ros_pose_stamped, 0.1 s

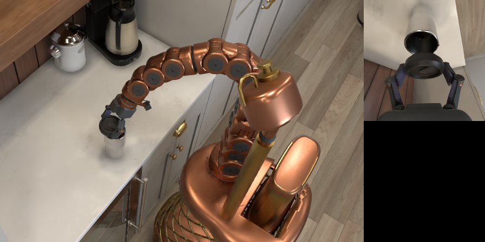R 445 241 200, 25 41 -88, -86 52 0, 80. Camera -116 947 1566, 22 -53 -82, -83 -54 12
pose: {position: {x: 0.4446, y: 0.2405, z: 0.2004}, orientation: {x: -0.476, y: 0.844, z: 0.120, w: 0.216}}
gripper: {position: 0.0802}

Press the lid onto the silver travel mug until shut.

pose: {position: {x: 0.4392, y: 0.2254, z: 0.1863}, orientation: {x: -0.477, y: 0.845, z: 0.119, w: 0.211}}
gripper: {position: 0.0670}
